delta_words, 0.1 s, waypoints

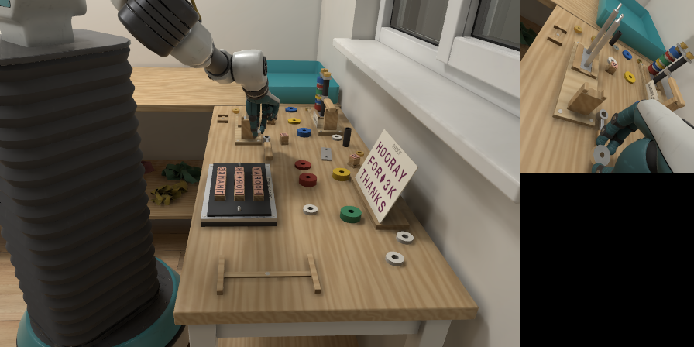R 0 398 1016, 0 100 0, 31 0 95, 17, tips 15 29 125, 24 62 126, 6 60 125, -10 43 56, -22 42 51. Base. Camera 473, 1 46 89, 100 -2 0

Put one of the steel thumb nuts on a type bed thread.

R left 2 up 2 near 4 tipaway 0 close 14t502511497i499491497m500498499r500500500l501498502 B454501420
